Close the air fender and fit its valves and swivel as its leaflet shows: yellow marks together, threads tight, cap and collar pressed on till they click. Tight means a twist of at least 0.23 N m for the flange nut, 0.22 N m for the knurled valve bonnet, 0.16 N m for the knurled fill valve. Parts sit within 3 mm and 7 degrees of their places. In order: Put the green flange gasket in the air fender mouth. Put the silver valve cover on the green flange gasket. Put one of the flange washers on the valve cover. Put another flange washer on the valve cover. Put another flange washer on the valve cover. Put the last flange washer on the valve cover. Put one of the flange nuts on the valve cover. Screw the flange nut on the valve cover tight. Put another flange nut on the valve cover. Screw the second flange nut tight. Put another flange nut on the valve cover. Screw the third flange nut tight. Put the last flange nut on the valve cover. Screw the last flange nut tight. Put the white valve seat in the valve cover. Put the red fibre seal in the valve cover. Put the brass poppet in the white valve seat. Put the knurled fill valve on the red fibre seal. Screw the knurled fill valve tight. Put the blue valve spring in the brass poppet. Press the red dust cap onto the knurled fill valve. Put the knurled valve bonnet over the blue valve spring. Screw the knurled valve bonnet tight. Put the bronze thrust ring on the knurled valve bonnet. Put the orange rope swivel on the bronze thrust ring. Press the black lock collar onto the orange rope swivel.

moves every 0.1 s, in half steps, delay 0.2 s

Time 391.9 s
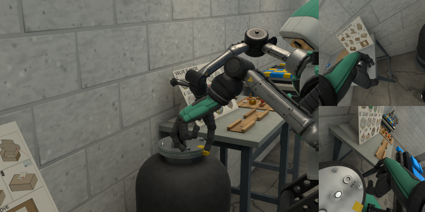C515 R541612623500600501547499588014t517526607i517567608m507543574r490540566l479539559e597537641 L521583471501600501598499482044t515483625i524424625m506423625r490460566l478461560e598578417

B497457483
B497452482
B497448480
B497444479
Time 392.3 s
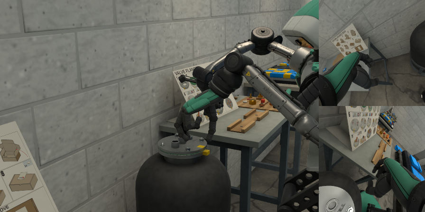C515 R551612642500600501551499586014t517526607i517567608m507543574r490540566l479539559e608537657 L525583490502600501597499478044t515483625i524424625m506423625r490460566l478461560e599578433

B496441477
B495438477
B495435475
B496433475
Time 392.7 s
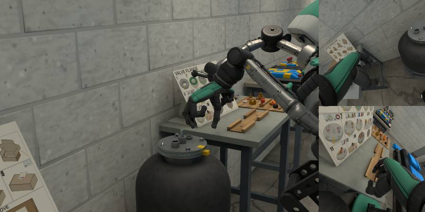C515 R567613667500600501556499583014t517526607i517567608m507543574r490540566l479539559e625537679 L532583518502600501596499472044t515483625i524424625m506423625r490460566l478461560e602578456

B496432474
B495432474
B495431474
B495431474
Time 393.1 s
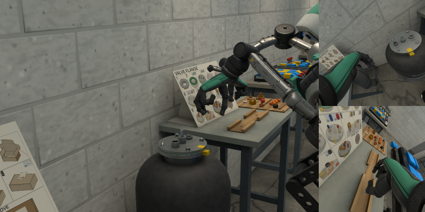C515 R589612697500600501561499579014t517526607i517567608m507543574r490540566l479539559e647537704 L543583551502600500594499465044t515483625i524424625m506423625r490460566l478461560e608578483

B495432474
B495434475
B496435475
B496437476
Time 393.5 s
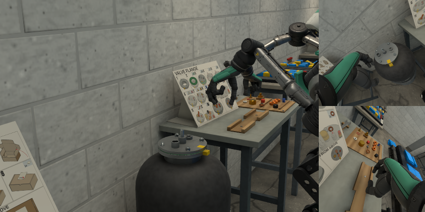C515 R614613726500600501567499574014t517526607i517567608m507543574r490540566l479539559e672537729 L556583583502600500591499458044t515483625i524424625m506423625r490460566l478461560e617578511

B496440477
B496443479
B497447480
B497451481
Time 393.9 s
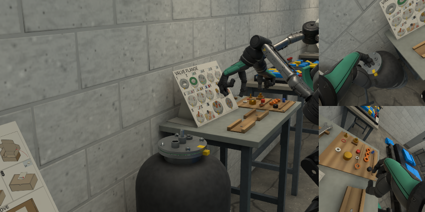C515 R638613751500600501572499569014t517526607i517567608m507543574r490540566l479539559e696537750 L571583613502600500588499452044t515483625i524424625m506423625r490460566l478461560e626578536

B497455483
B498460485
B498465487
B498470488
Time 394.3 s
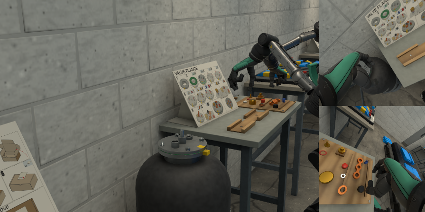C515 R658613769500600501576499565014t517526607i517567608m507543574r490540566l479539559e717537765 L584583635502600500585499447044t515483625i524424625m506423625r490460566l478461560e635578556

B499476491
B500482493
B499488495
B499493497
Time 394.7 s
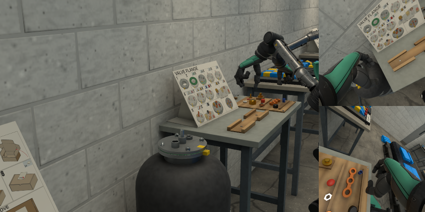C515 R672613780500600501578499562014t517526607i517567608m507543574r490540566l479539559e730537774 L593583649501600500583499444044t515483625i524424625m506423625r490460566l478461560e641578567

hold
hold
hold
hold
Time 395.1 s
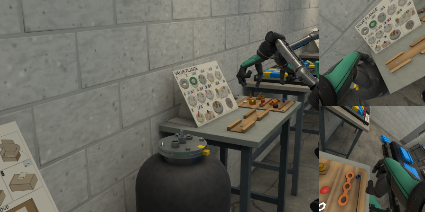C515 R675612783500600501579499562014t517526607i517567608m507543574r490540566l479539559e733537776 L595583652501600500582499443044t515483625i524424625m506423625r490460566l478461560e642578571

hold
hold
hold
R496500499i500501500
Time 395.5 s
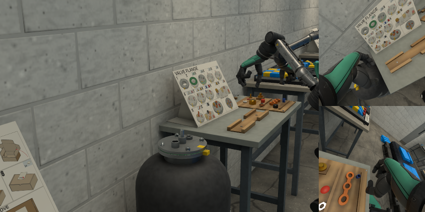C515 R675613783500600501579499562014t517526607i517567608m507543574r490540566l479539559e733537776 L595583652502600500582499443044t515483625i524424625m506423625r490460566l478461560e642578571

R482508498
R462518497
R436530493
R418538492
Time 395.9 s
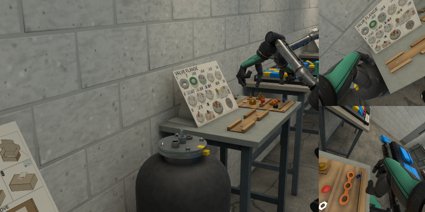C515 R674613783500600501579499562014t517526607i517568608m507543574r490540566l479539559e732538776 L595583652502600500582499443044t515483625i524424625m506423625r490460566l478461560e642578571

R406542489500500502500
R406544491
R418538492
R434530493502502502500
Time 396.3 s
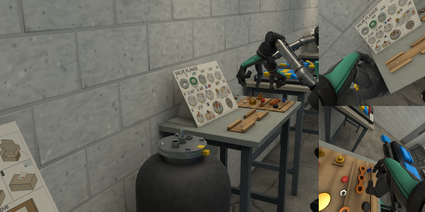C515 R658620781501600500579499561015t517526607i517568608m507543574r490540566l479539559e717545770 L595583652501600500582499443044t515483625i524424625m506423625r490460566l478461560e642578571

R454520495
R474512499
R487506502
R492504500
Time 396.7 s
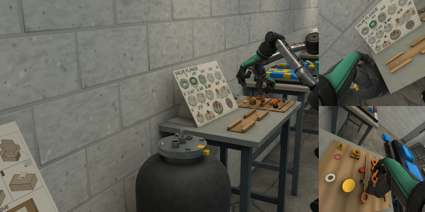C515 R644627780501600500580499561015t517526607i517568608m507543574r490540566l479539559e704554761 L595583652501600500582499443044t515483625i524424625m506423625r490460566l478461560e642578571

hold
hold
hold
hold
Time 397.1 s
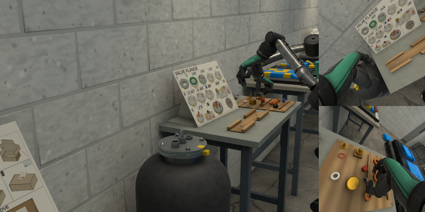C515 R642628780500600501580500561015t517526607i517568608m507543574r490540566l479539559e702555760 L595583652502600500582499443044t515483625i524424625m506423625r490460566l478461560e642578571

R500500500
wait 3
R500516498498496500500
R500534498498494500500
R500546498500494500500
